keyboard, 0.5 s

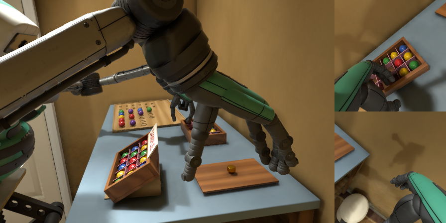R 77 161 286, 0 100 0, 97 0 23, 96, tips 15 -12 123, 21 106 124, 4 106 125, -13 107 122, -28 104 102. L 41 293 905, -14 99 -2, -98 -14 -15, 38, tips 15 -20 125, 24 -73 126, 7 -74 126, -10 -40 63, -22 -40 57. Base. Camera 377, -1 28 96, 100 5 0

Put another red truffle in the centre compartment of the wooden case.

L> a104 r4 w56 i2 q1 l8 middle 0 1 0 ring 0 0 3 little 0 1 1
